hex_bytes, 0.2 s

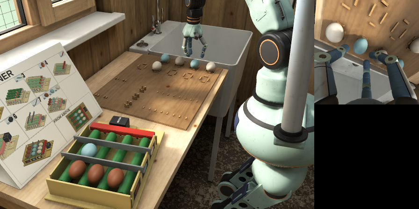R 166 566 1328, 0 100 -1, -91 0 41, 41, tips 0 -54 147, 13 7 146, -13 7 147. Base. Camera 650, 0 55 84, 100 0 0

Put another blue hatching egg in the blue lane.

7F880181A800800800B66800800800800800800800800800800800800
